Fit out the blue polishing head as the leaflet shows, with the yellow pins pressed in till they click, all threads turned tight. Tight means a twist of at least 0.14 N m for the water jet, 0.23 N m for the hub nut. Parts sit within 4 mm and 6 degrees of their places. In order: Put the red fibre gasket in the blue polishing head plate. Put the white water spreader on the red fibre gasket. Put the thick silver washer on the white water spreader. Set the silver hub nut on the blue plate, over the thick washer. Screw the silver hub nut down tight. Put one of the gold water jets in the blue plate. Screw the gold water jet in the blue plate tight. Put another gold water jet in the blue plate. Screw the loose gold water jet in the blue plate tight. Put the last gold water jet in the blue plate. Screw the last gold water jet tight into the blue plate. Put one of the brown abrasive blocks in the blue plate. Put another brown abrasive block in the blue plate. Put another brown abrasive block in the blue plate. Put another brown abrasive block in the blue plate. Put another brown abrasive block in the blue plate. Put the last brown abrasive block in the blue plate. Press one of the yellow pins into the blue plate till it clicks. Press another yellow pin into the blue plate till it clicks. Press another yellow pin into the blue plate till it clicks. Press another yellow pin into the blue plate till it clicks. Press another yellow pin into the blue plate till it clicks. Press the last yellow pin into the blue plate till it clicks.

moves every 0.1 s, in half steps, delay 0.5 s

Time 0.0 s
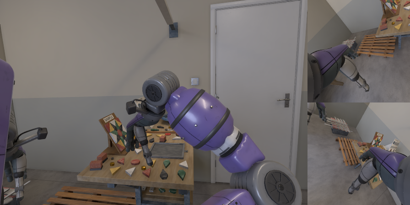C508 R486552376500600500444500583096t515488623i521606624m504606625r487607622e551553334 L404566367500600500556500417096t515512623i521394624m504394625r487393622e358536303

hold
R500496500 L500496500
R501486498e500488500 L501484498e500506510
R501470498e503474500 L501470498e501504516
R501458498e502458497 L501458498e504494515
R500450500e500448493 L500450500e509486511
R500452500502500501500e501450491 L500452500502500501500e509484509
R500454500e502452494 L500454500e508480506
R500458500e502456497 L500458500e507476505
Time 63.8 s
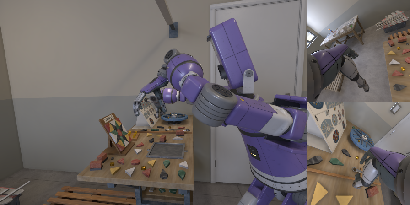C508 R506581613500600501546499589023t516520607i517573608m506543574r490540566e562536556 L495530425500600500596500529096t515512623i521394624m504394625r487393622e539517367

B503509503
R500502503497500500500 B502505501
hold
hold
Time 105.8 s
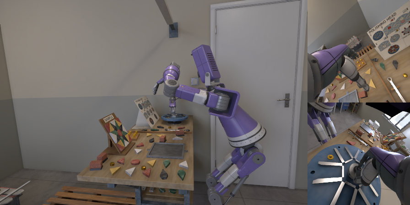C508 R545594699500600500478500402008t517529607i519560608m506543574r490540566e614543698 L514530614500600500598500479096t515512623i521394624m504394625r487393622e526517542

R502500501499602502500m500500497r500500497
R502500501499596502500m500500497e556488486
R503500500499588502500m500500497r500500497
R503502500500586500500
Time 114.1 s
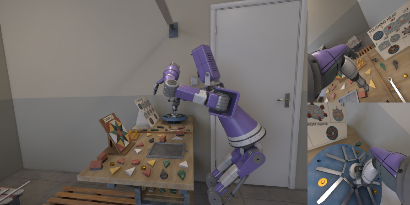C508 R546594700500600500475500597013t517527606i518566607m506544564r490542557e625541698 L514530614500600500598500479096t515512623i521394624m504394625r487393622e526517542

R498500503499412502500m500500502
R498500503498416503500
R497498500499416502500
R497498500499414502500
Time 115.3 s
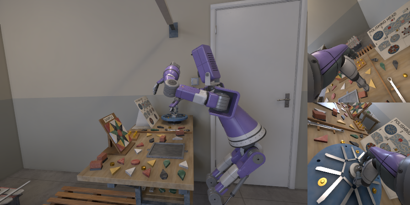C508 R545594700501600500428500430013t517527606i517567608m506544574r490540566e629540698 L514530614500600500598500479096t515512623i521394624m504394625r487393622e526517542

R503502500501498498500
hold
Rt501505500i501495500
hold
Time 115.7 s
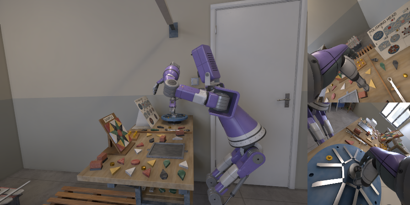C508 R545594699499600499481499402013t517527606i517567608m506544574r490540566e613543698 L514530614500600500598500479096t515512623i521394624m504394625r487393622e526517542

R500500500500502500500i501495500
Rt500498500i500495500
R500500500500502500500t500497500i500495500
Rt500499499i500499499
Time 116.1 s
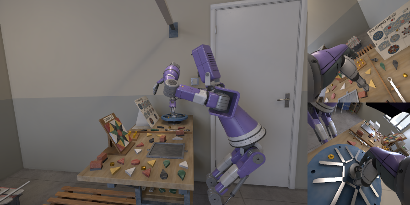C508 R545594699500600500482500402012t517528606i517566608m506544574r490540566e613543698 L514530614500600500598500479096t515512623i521394624m504394625r487393622e526517542

R499500502500522500500t500505498i501496497m500500498r500500499
R500500503500562500500t501510496i502492495m500500497r500500497
R502500504500594500500t501511496i502491495m500500497
R503500502500608500500t501511496i502489495m500500497r500500497
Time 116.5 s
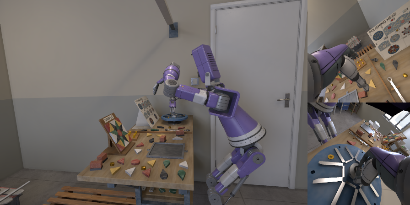C508 R545594699500600500481500402008t517529607i518560608m506544574r490540566e613543698 L514530614500600500598500479096t515512623i521394624m504394625r487393622e526517542

R503500502500606500500m500500497r500500497
R503502502500602500500t502510495m500500497
R504502501499596502500i501488494m500500497r500500497e562484485
R503502500499590502500
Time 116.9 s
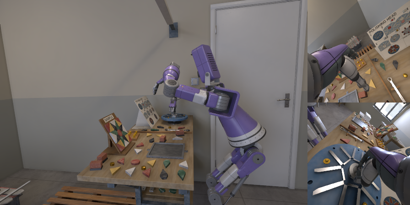C508 R545594700500600500445500416005t517532606i519560607m506544571r490540563e624541698 L514530614500600500598500479096t515512623i521394624m504394625r487393622e526517542

R504502498500586500500m500500497r500501497
R502502497500584500500
R502502497500586500500
R502502497500590500500m500501498r500501499
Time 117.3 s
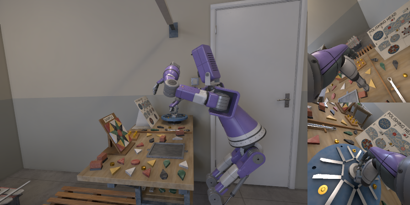C508 R545594700501600500403501475005t518532606i519560608m506544567r490540560e639537696 L514530613500600500598500479096t515512623i521394624m504394625r487393622e526517542

R502502497500598500500
R502502497500606500500
R500502497500608500500r500501499
R500502497500608500500
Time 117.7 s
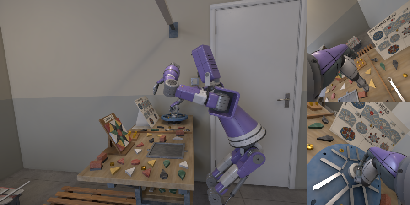C508 R546594700501600500406501535005t518532607i518560608m506544565r490541557e643535695 L514530614500600500598500479096t515512623i521394624m504394625r487393622e526517543

R500502497501610498500e391532509
R500502497501600498500
R500502497504562498500
hold
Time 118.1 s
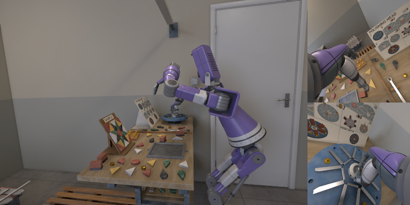C508 R546594700500600499453501589005t518532607i518560608m506545563r490542556e631539697 L514530614500600500598500479096t515512623i521394624m504394625r487393622e526517543

hold
Rt501509495
Rt500505498i501494497
R498502499498498499500t500499500i500499500
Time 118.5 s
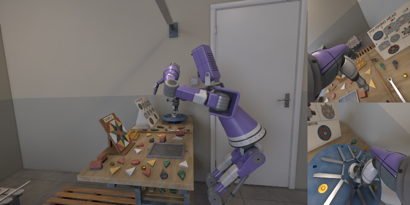C508 R546594700499600500517500599005t518532607i518560608m506545563r490543556e614544698 L514530614500600500598500479096t515512623i521394624m504394625r487393622e526517542

Ri500501500
R497500500500490500500t500498500i500502500
R499500502500456500500t500497500i500502500
R499500502500416500500t500496500i500503500
R502500501500396500500t500496500i499506499m500499505r500498504
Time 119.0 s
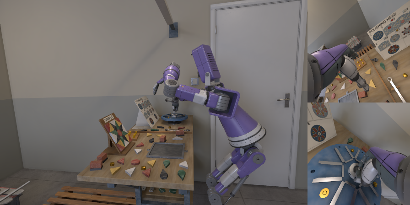C508 R546594700500600501518499598005t518532606i518560608m506545563r490543556e613545698 L514530614500600500598500479096t515512623i521394624m504394625r487393622e526517542

R502500501500390500500i499505499m500500506r500497506
R499498502499392502500t500499500i500502499m500500506r500498508
R497498500499392502500m500500506e579474482
R499498502499400502500t499501500m500499505r500500504
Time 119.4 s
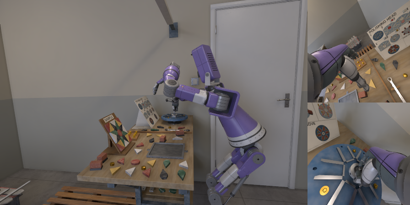C508 R546594700500600500497500600009t518529606i518563609m506545563r490543556e621543698 L514530614500600500598500479096t515512623i521394624m504394625r487393622e526517542

R499500502499408502500
R498500503499414502500
R496498502499416502500
R497498500499416502500
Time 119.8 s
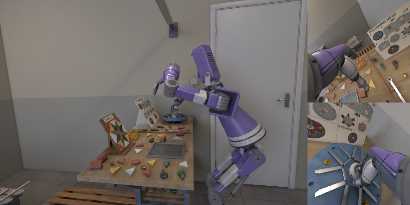C508 R546594700501600500427501569015t518526606i517567607m506544570r490540563e639537696 L514530614500600500598500479096t515512623i521394624m504394625r487393622e526517542

R497500500499410502500
R498500499500404500500
R497500498500398500500
R498500496500394500500
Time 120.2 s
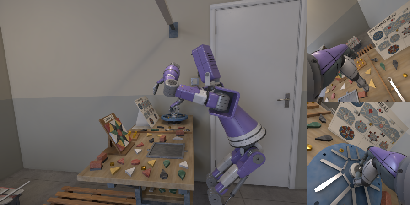C508 R545594700501600500401501511013t517527606i518567607m506543574r490540566e642535695 L514530614500600500598500479096t515512623i521394624m504394625r487393622e526517542

R500500497500392500500
R500500497500392500500e396518505
R500500497500420500500
hold
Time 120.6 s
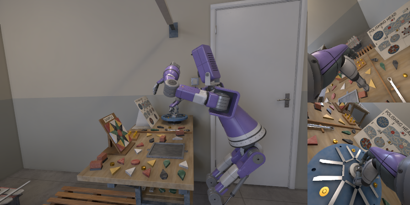C508 R545594700501600500415501447013t517527606i518567607m506543574r490540566e632539697 L514530614500600500598500479096t515512623i521394624m504394625r487393622e526517542

R503502500501492498500
hold
hold
Rt500504500i500496500
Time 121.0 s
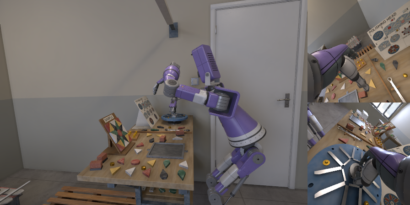C508 R545594699499600499474499404013t517527606i518567607m506543574r490540566e614543698 L514530614500600500598500479096t515512623i521394624m504394625r487393622e526517542

hold
R500500500500502500500i500496501
Rt501502500i501495500
R500500500500502500500t500497500
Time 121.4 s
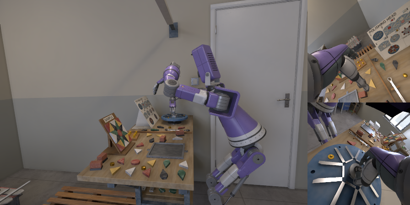C508 R545594699500600500482500402013t517527606i518567607m506543574r490540566e613543698 L514530614500600500598500479096t515512623i521394624m504394625r487393622e526517542

R500500500500504500500i500495500
R500500500500522500500t500500499i500499500
R500500503500550500500t501506498i501496498m500500499r500500499
R502500504500566500500t501511496i501492495m500500497r500500497
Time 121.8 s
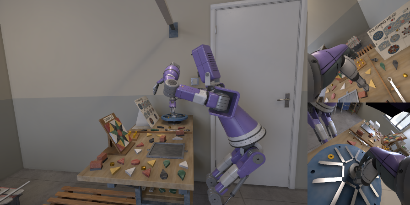C508 R545594699500600500481500402008t517530607i518563608m506543574r490540566e613543698 L514530614500600500598500479096t515512623i521394624m504394625r487393622e526517542

R502500504500570500500t501511496i502490494
R502500501500572500500m500500497r500500497
R502500501500574500500t501511495i503487493m500500497r500500497
R502500501499574502500i502487493m500500497
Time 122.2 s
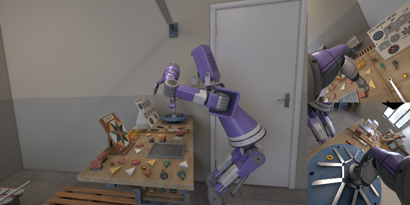C508 R545594699500600500470500405007t517529606i518559608m506543574r490540566e618542698 L514530613500600500598500479096t515512623i521394624m504394625r487393622e526517542

R503500500499570502500m500500497r500500497
R503500500500572500500m500500497
R502502501500572500500m500500497r500501497
R502502501500572500500e530494492
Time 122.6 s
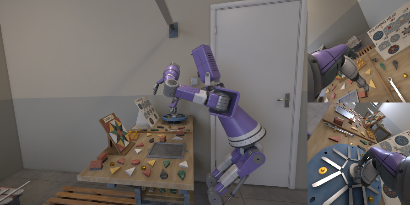C508 R545594700500600500427501432004t518532606i519560608m507543570r490540562e631540697 L514530614500600500598500479096t515512623i521394624m504394625r487393622e526517542

R503502500500572500500m500501498
R501502498500572500500m500501498r500501499
R501502498500572500500
R501502498500572500500
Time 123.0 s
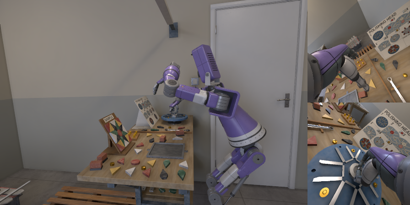C508 R545594700500600500403500477004t518532606i518560609m507544566r490540559e641536695 L514530614500600500598500479096t515512623i521394624m504394625r487393622e526517542

R501502498500572500500r500501499
R501500498500574500500
R501500498500572500500
R501500498500572500500
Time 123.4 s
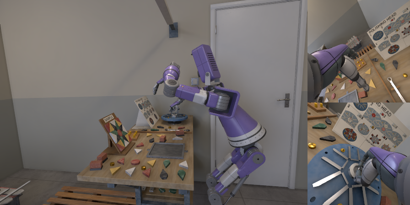C508 R546594700500600500404500528005t518532606i518560609m507544563r490542557e643535695 L514530614500600500598500479096t515512623i521394624m504394625r487393622e526517542

R501502498500572500500
R501500498498574499500
R501500498500574497500
R501500498500574497500
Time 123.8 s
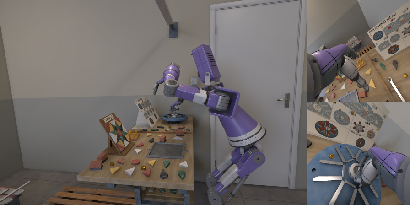C508 R546594700500600500431500572005t517532606i518560609m507545563r490543556e636537696 L514530614500600500598500479096t515512623i521394624m504394625r487393622e526517542

R500500497501572498500
R500500497501552498500
hold
hold
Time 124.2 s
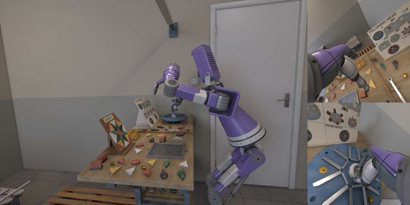C508 R546594700499600500476500597005t518532606i518560609m507545563r490543556e623542698 L514530614500600500598500479096t515512623i521394624m504394625r487393622e526517542

Rt501509496i503488493
R500500500t500504498i501494497
R500500500498498499500t499500500i499500500
R498502499498490499500t500499500i499501500
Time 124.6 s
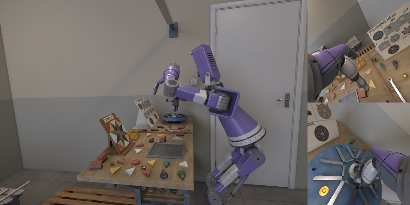C508 R546594700499600501518499598005t517532606i518560609m507545563r490543556e613545698 L514530614500600500598500479096t515512623i521394624m504394625r487393622e526517542

R500502500500456500500t500498500i499502500
R499502502500416500500t500497501i499502500
R500500503500396500500t500495501i499504499
R500498503500390500500t500495500i499506499m500499505r500498504
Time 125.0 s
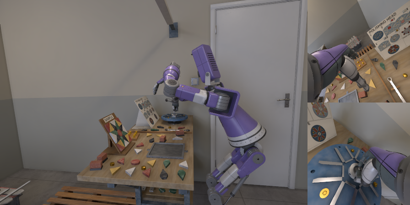C508 R546594700500600501518500598005t517532606i519560609m507545563r490543556e613545698 L514530614500600500598500479096t515512623i521394624m504394625r487393622e526517542

R500500500500390500500i500504499m500500506r500497506e595468484
R498500499499394502500t500500499m500500506r500498508
R497498500497400500500m500500506
R499496502499408502500m500499505r500500504e529490491
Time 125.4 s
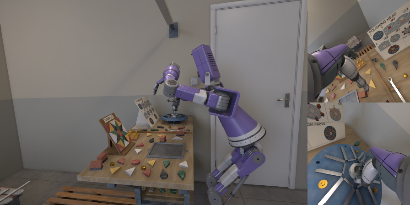C508 R546594700500600500479500598009t517530607i518563609m507545563r490543556e626541698 L514530614500600500598500479096t515512623i521394624m504394625r487393622e526517542

R499500502499412502500
R498498503498418503500
R496500502499416502500
R497498500499410502500
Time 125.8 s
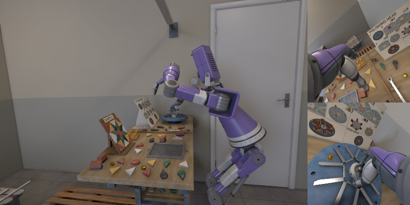C508 R546594700501600500416501555015t517526606i517567608m507544570r490540563e641535695 L514530614500600500598500479096t515512623i521394624m504394625r487393622e526517543

R497500498500404500500
R497500498500398500500
R498500496500392500500
R500500497500390500500
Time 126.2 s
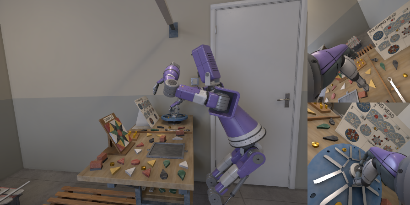C508 R546594700501600500400500496014t517527606i517567608m507543574r490540566e641536695 L514530614500600500598500479096t515512623i521394624m504394625r487393622e526517542

R500500497500394500500e403518502
R500500497500422500500
R498500499501464498500
hold
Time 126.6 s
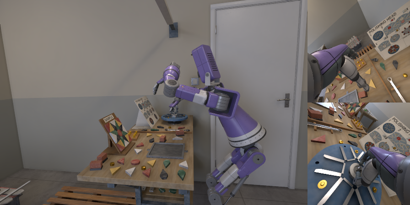C508 R545594700501600500426500432014t517527606i517567608m507543574r490540566e627541698 L514530614500600500598500479096t515512623i521394624m504394625r487393622e526517542

R502500501
hold
hold
Rt500503500i500496500
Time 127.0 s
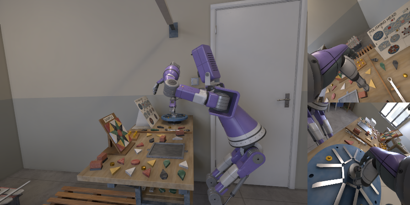C508 R545594699500600499480499402014t517527606i517567608m507543574r490540566e613543698 L514530614500600500598500479096t515512623i521394624m504394625r487393622e526517542

R500500500500502500500t500505500i500495500
Ri500495500
R500500500500502500500i501495500
Ri501495500
R500500500500506500500t500496500i501495500
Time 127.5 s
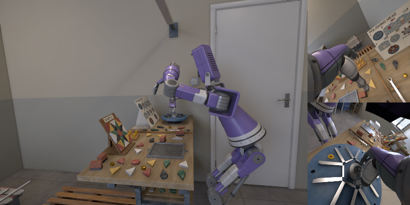C508 R545594699500600500482500402013t517527606i517567608m507543574r490540566e613543698 L514530614500600500598500479096t515512623i521394624m504394625r487393622e526517542

R500500500500530500500t500500499i500498498
R500500503500556500500t501506497i501494496m500500498r500501498
R502500504502570501500t502511496i502491494m500500497r500500497
R503500502500572500500t501510496i502489494m500500497r500500497
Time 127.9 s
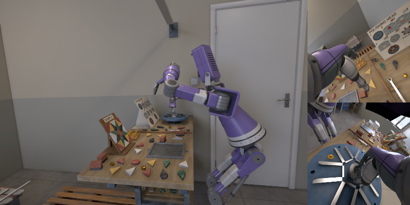C508 R545594699501600500480500402006t517531606i518561608m507543574r490540566e613543698 L514530614500600500598500479096t515512623i521394624m504394625r487393622e526517542

R502502501499574502500t501511495i502487493m500500497r500500497
R503502500499574502500m500500497r500500497
R502502501500574500500m500500497r500500497
R502502501500572500500m500500497r500501497
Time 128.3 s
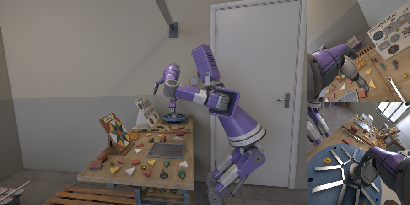C508 R545594700501600500456500410005t517531606i518560608m507543572r490541564e622542698 L514530614500600500598500479096t515512623i521394624m504394625r487393622e526517542

R502502501500572500500e547490489
R503502500500572500500m500500497r500501498
R503502500500572500500
R501504498500572500500m500501498r500501498
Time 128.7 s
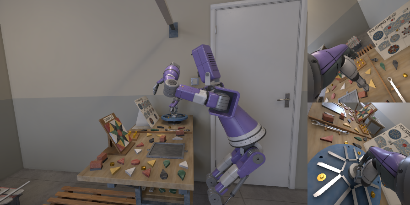C508 R545594700500600500416500445005t517532606i518560608m507543568r490540560e635538697 L514530614500600500598500479096t515512623i521394624m504394625r487393622e526517542

R502504497500572500500
R501504496500568500500
R501502496500552500500
R500504497500536500500
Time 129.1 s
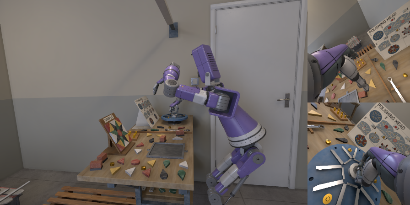C508 R545594700500600500400500494005t514532607i518560608m507543565r490542557e642536695 L514530614500600500598500479096t515512623i521394624m504394625r487393622e526517542

R501504498500526500500t505510495m500501499r500501500
R501504498500526500500
R501504498500526500500
R501504498501526498500
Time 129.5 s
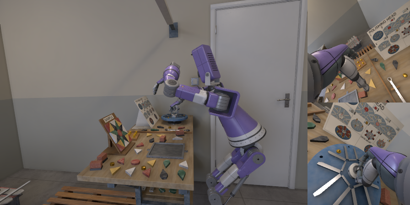C508 R546594700500600500409500542005t514533606i518560608m507544564r490542556e642535695 L514530614500600500598500479096t515512623i521394624m504394625r487393622e526517542

R500500500500494500500
hold
hold
hold
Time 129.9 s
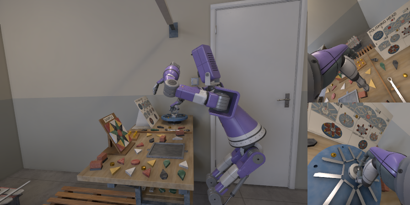C508 R546593700499600500419500559005t514533606i518560609m507545563r490543556e640536695 L514530614500600500598500479096t515512623i521394624m504394625r487393622e526517542

hold
Rt505513493i503485491
Rt506520488i505479485
Rt506521487i505478484
